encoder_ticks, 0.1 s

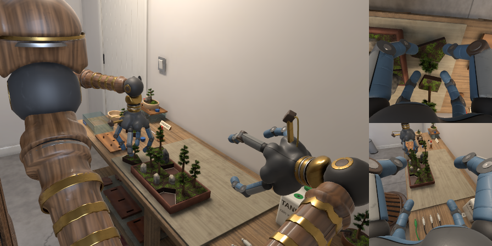R joints 97 56 -74 109 126 -85 72, 533 -394 336, 23 91 -34, 63 -41 -66, 132, tips 0 -76 179, 76 0 179, 0 76 179, -76 0 179. L joints 64 70 -103 130 67 -93 26, 499 233 89, 0 0 -100, -76 66 0, 77, tips 0 48 179, 48 0 179, 0 -48 179, -48 0 179. Torso joints 398. Base. Camera -12 -808 690, 56 74 -38, 81 -58 6
3146,2688,1211,3288,3481,1084,2873,132,0,-76,179,76,0,179,0,76,179,-76,0,179,2779,2847,879,3522,2808,990,2343,77,0,48,179,48,0,179,0,-48,179,-48,0,179,398,0,0,2048

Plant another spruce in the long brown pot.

3146,2688,1210,3288,3481,1084,2873,132,0,-76,179,76,0,179,0,76,179,-76,0,179,2785,2831,850,3508,2775,1008,2333,70,0,44,179,45,0,179,0,-43,178,-43,0,179,398,0,0,2048
